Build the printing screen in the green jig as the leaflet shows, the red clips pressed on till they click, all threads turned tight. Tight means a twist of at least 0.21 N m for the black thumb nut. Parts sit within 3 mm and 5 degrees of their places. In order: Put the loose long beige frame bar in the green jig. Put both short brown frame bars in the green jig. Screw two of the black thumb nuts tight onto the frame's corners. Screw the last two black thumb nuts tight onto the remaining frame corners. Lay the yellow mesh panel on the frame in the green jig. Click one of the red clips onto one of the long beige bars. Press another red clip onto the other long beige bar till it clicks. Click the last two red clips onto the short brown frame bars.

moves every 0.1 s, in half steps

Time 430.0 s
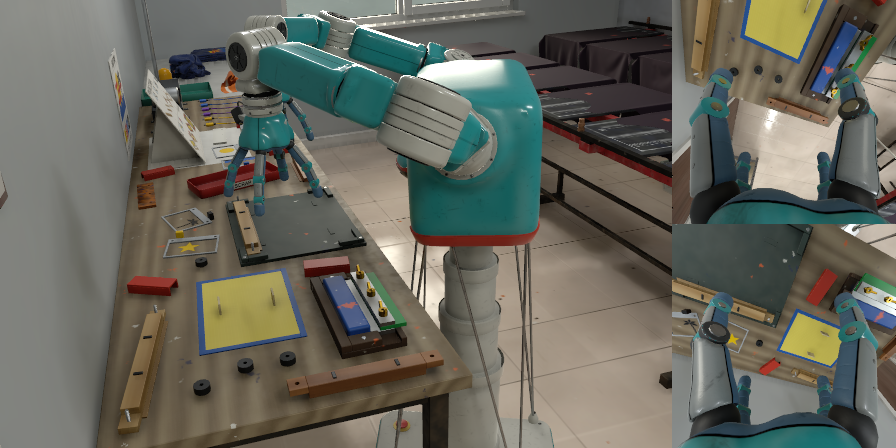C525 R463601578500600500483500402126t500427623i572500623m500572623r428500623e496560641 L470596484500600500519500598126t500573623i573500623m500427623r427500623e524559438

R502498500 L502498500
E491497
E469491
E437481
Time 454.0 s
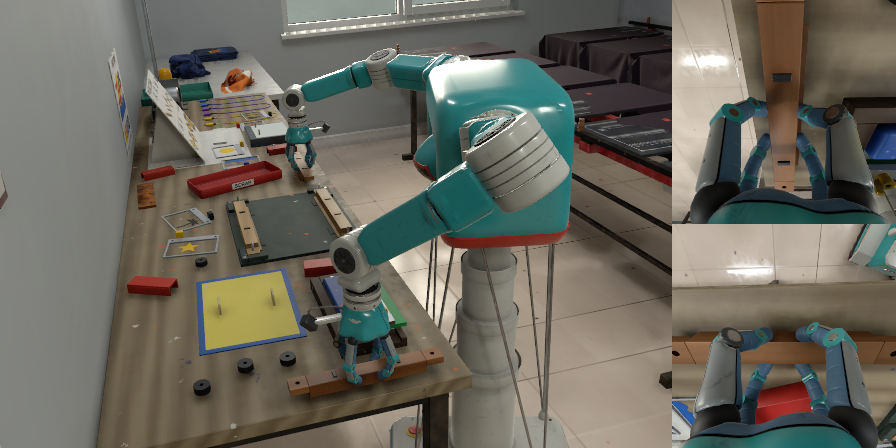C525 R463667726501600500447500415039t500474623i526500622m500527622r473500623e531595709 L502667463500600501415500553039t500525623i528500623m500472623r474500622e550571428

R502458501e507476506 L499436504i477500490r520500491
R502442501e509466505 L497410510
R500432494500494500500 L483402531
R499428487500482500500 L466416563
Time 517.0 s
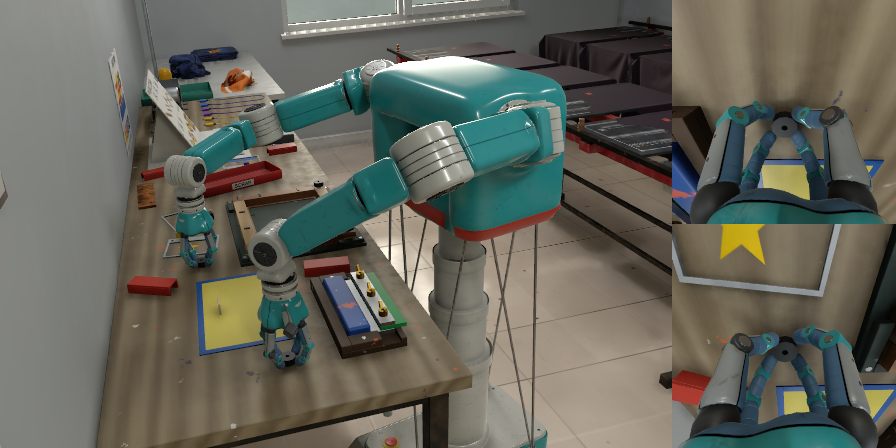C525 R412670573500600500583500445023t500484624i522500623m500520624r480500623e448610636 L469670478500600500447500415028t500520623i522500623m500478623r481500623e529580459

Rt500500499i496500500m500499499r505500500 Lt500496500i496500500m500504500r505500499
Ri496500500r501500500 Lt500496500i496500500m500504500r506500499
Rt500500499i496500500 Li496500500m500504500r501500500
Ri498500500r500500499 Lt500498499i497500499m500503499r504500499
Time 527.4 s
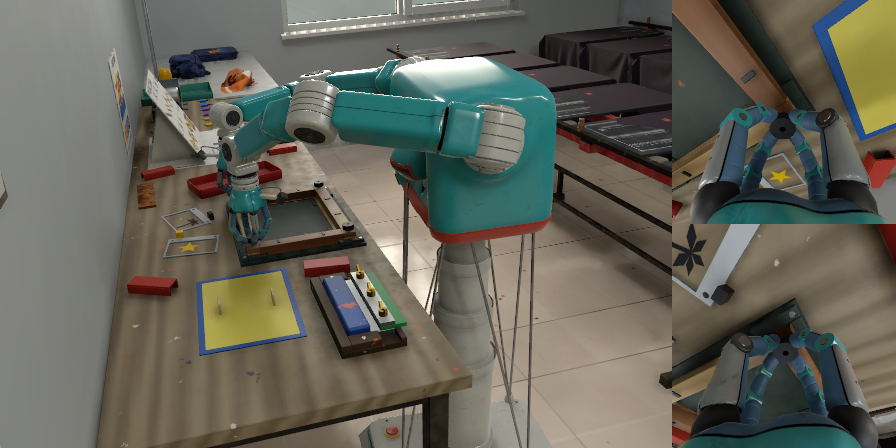C525 R423661654500600500587500550020t500485622i517500622m500519622r484500623e482603695 L444661580499600500541501409020t500516622i518500622m500483622r485500622e486578529

R500506500500518500500t501515492m504477487 L500514500498518499500i478502488r521502488
R499508502501540498500t501515492m504477487 L500514500499540497500i478502488r521502488
R499508502501572498500t501515492m504477487 L500514500499574497500t500486492i478502488r521502488
R499508502502602501500t501515492m504477487e502500501 L502504501498602499500i479502488r521502488
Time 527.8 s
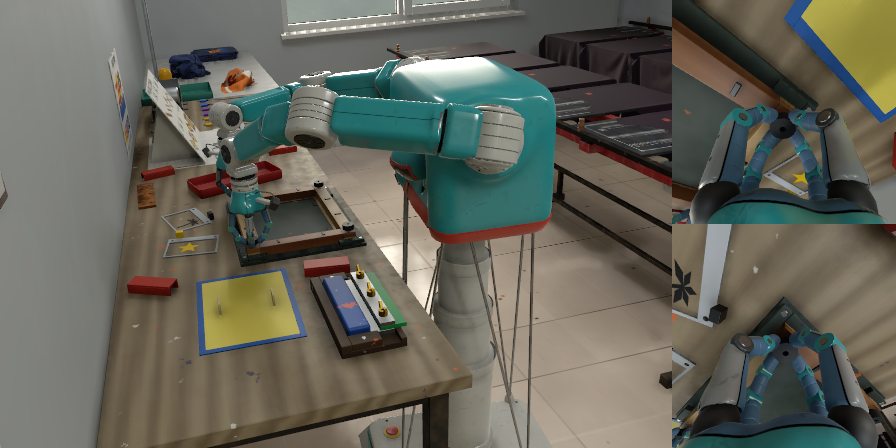C525 R422661654500600500599500513020t500485622i517500622m500519622r483500623e482604695 L443662580500600500503500400020t500516622i518500622m500483622r485500622e486580529

R501508503502618501500t501515492m504477487 L501504503498618499500i479502488r521502488
R501508503500622500500t501515492m504477487 L501506503499622497500t500486493i479502488r521502488
R501508503500622500500t501515492m504477487 L502506501499622497500i479502488r521502488
R501508503501624498500t501515492i480500489m504477487 L504504502498624499500i479502488r521502488
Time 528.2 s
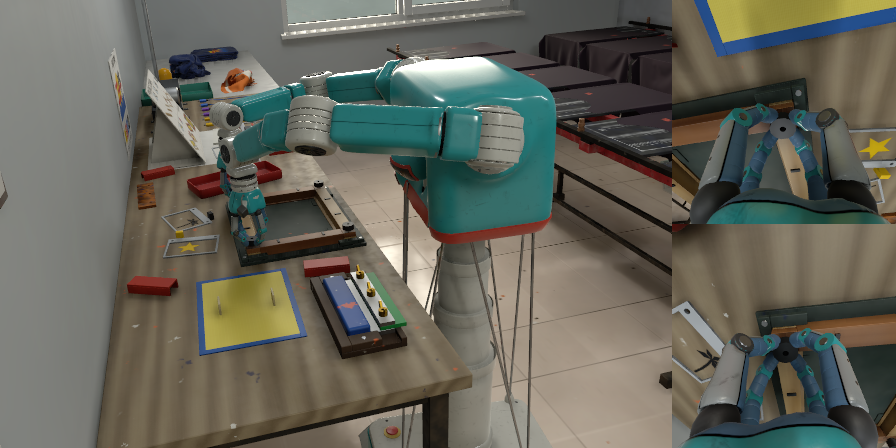C525 R422661654499600500580500440020t500485622i517500622m500519622r484500623e482604695 L443662580501600500433500426020t500516622i518500622m500483622r485500622e486583527

R502508501501624498500t501515492m504477487 L504506502500624500500i479502488r521502488
R504508502500622500500t501515492m504477487r521500489 L504506502501622498500i479502488r521502488
R504508502500622500500t501515492m504477487 L504504502498622499500i479502488r521502488
R503506499500622500500t501515492m504477487e502504501 L504504502498622499500i479502488r521502488
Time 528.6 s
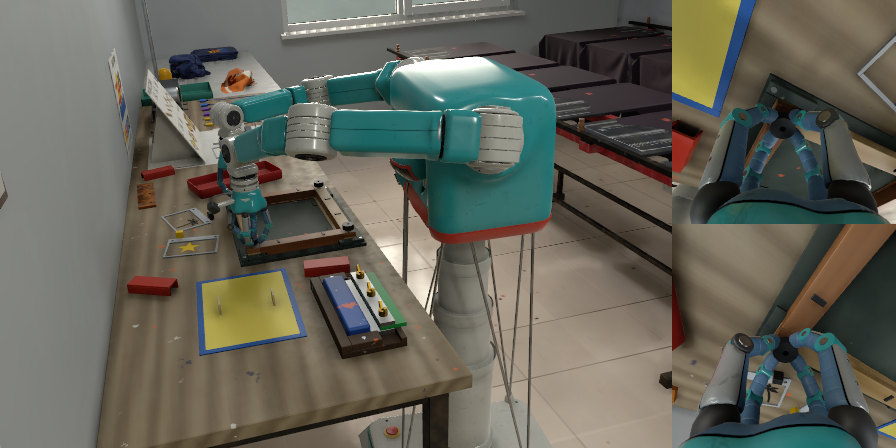C525 R423661654500600500492500400020t500485622i517500622m500519622r484500623e483606695 L443662581500600499402500518020t500516622i518500622m500483622r485500622e485586526

R503506499500624500500t501515492m504477487 L504506502499624497500i479502488r521502488
R503506499500624500500t501515492m504477487 L504506502499624497500i479502488r521502488
R503506499500622500500t501515491m504477487 L504504502501622498500i479502488r521502488
R501506498500622500500t501515491m504477487 L504504500501622498500i479502488r521502488
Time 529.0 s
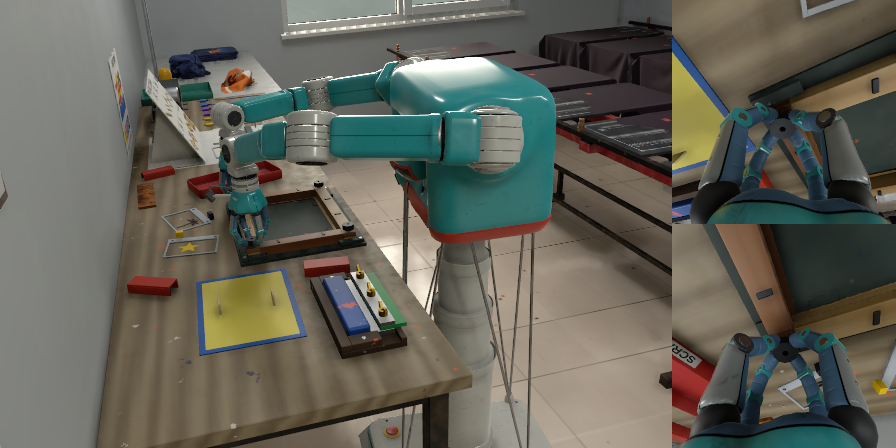C525 R423661654500600500417500444020t500485622i517500622m500519622r483500623e483607695 L444662581501600500452500588020t500516622i518500622m500483622r485500622e485588525

R502506496500624500500t501515492m504477487 L504506500500624500500i479502488r521502488
R502506496500624500500t501515492m504477487 L504506500498624499500i479502488r521502488
R499506497500622500500t501515492m504477487e500510496 L504504500499622497500i479502488r521502488
R499506497500622500500t501515492m504477487 L504504500499622497500i479502488r521502488
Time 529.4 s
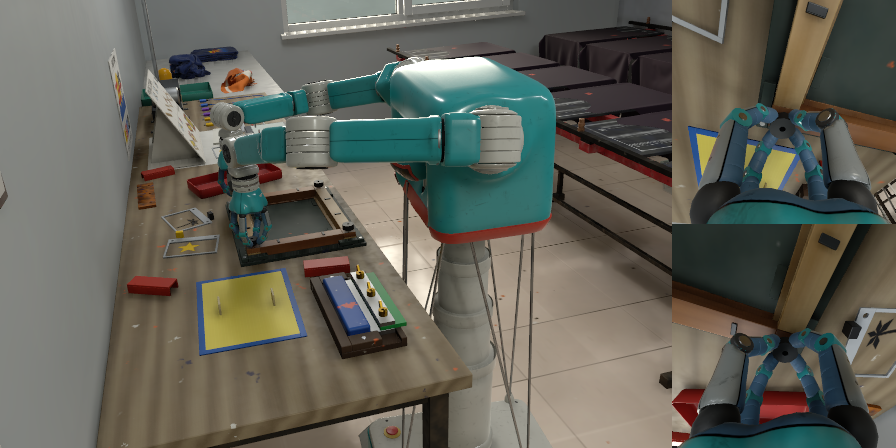C525 R423661654500600501405500530020t500485622i517500622m500519622r483500623e483609695 L444662580500600500539500592020t500516622i518500622m500483622r485500622e485590523

R499506497500624500500t501515492m504477487 L503506499499624497500i479502488r521502488
R499506497499622502500t501515492m504477487 L503506499498624499500i479502488r521502488
R498506499499622502500t501515492m504477487 L503504499500622500500i479502489r521502488
R496506498500622500500t501515492m504477487e500510496 L503504499499622497500i479502489r521502488
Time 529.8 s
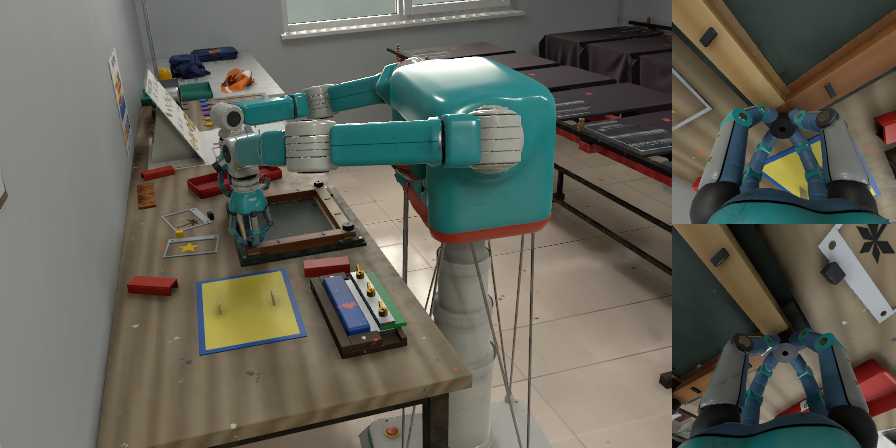C525 R423661653500600500465500594020t500485622i517500622m500519622r483500623e483612694 L444662580500600500596500527020t500516622i518500622m500483622r485500622e484591522

R496506498500624500500t501515492m504477487 L503506499499624497500i479502489r521502488
R497506501502622501500t501515492m504477487 L503506499499622497500i479502488r521502488
R497506501502610501500t501515492m504477487 L503504499498610499500i479502489r521502488
R497506501500596500500t501515492m504477487 L503504499498596499500i479502488r521502488
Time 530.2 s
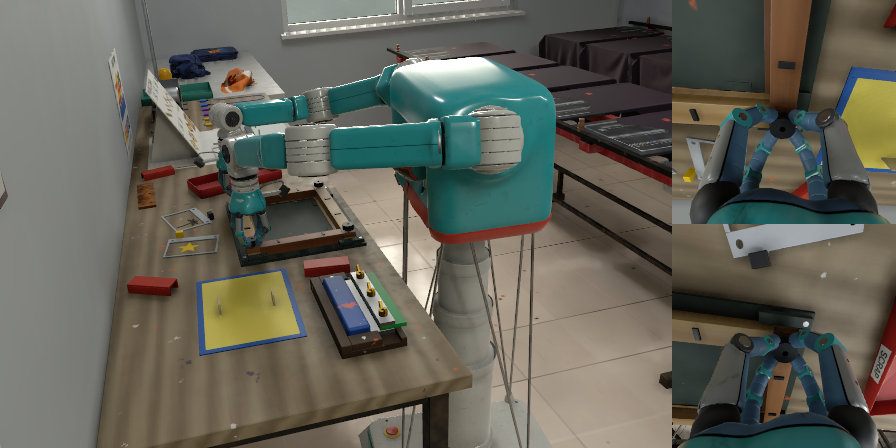C525 R423661653501600500545499589020t500485622i517500622m500519622r483500623e483614693 L443662580500600500585500447020t500516622i518500622m500482622r485500622e484593522

R497506501499584502500t501515492m504477487e504522493 L503506499499584497500i479502488r521502488
R499506502502554501500t501515492m504477487e503524490 L503506499499554497500i479502488m499520489r521502488
R499506502502522501500t501515492m504477487 L503504499498522499500i479502489r521502488
R500506500500506500500t501515492m504477487 Li479502489r521502488
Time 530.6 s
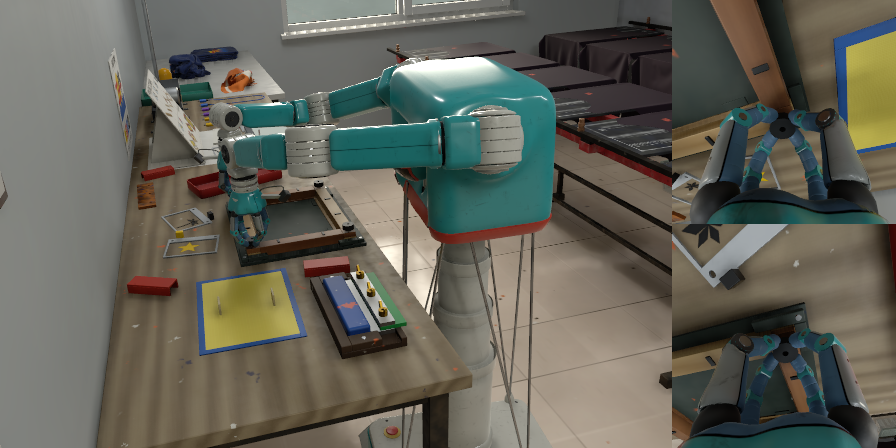C525 R423662653500600500571500570020t500485622i517500622m500519622r483500623e484618691 L443662580500600500564499423020t500516622i518500622m500482622r485500622e484593522

Rt501515492m504477487 Li479502489r521502488
Rt501512494i484500492m502481490r518501491 Lt500489495i483502492m499516492r517502491
R501506503500496500500t500505498i494500497m501492497r507500497 L504504502500498500500t500496498i493501497m500507497r507501497
R503506504500490500500t500499500i501500500m500501500r499500500 L504504502500492500500t500501500i501500500m500499500r499500500
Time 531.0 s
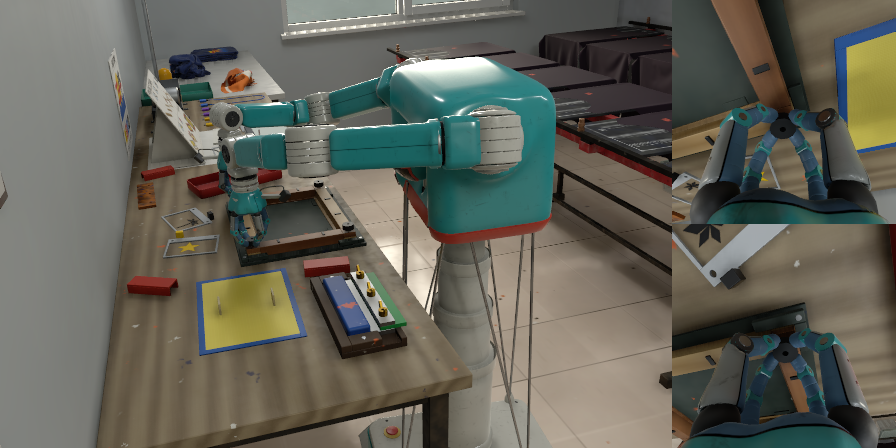C525 R423661654500600500570500572021t500485623i517500622m500519623r483500623e484618691 L443662580500600500565500424021t500517622i518500622m500482622r484500623e484593522

R503506504501478498500t500498500i502500500m500502500r498500500 L504504502500478500500t500502500i502500500m500498500r498500500
R503506504501460498500t500497500i503500500m500503500r497500500 L504504502500460500500t500503500i503500500m500497500r497500500
R502502501500428500500t500497500i504500500m500504500r497500500 L504502502500428500500t500504500i504500500m500496500r497500500
R502496501500396500500t500493500i505500501m500505501r494500500 L504498502500396500500t500506500i506500500m500495500r493500500
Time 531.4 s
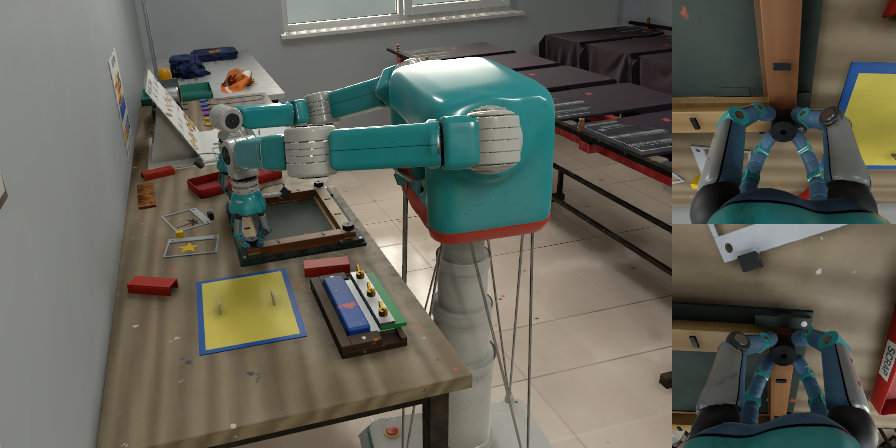C525 R423663654501600500545500589027t500481623i520500622m500522623r479500623e484617692 L444663580500600499585499448027t500520623i521500622m500479622r480500623e485593523

R502494501500382500500t500493500m500503501r494500500 L502496501502382501500i503500501r493500500
R502496501500380500500t500495500i503500501r496500500 L500496500501380503500i502500501m500498501r495500500
R501496498498378499500 L500496500499378502500m500499501r498500501
R501498498498378499500 L502496501500378500500e502486505
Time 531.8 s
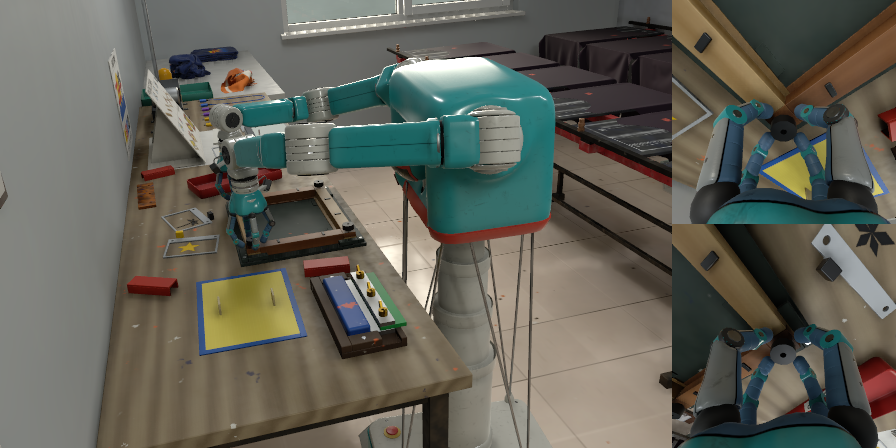C525 R423662654501600500449500586037t500475623i524500623m500525624r474500623e484614693 L444663580501600499590500543036t500525623i525500623m500475623r474500623e485592523

R502498501500380500500i501500500 L503496499502380501500r501500500
R502496501500380500500 L501496498501380503500
R502496501500378500500 L502498501499378502500
R502498501498378499500e497480505 L502498501500378500500
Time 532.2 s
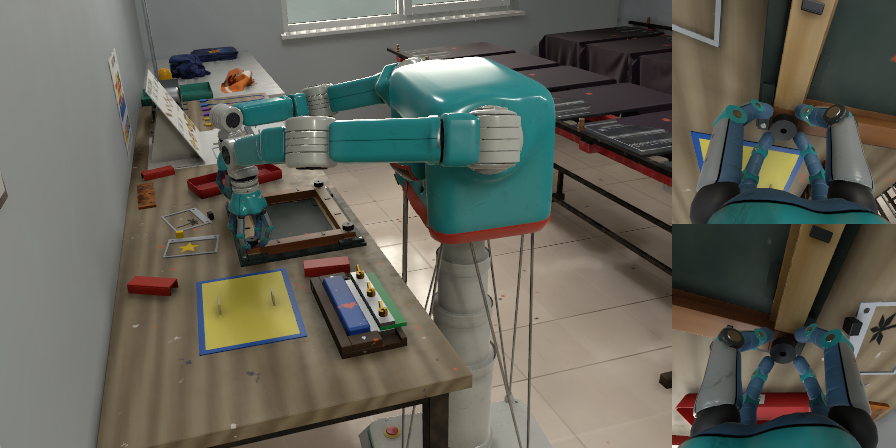C525 R423662654500600500401500514037t500474623i525500623m500525624r474500623e483612694 L444663580501600499522500598036t500525623i525500623m500475623r475500623e485590524

R503498499498378499500 L502496501502380501500
R502496501500380500500 L501496498501380503500
R501496498500378500500 L502496501499378502500
R502496501500378500500 L502498501500378500500
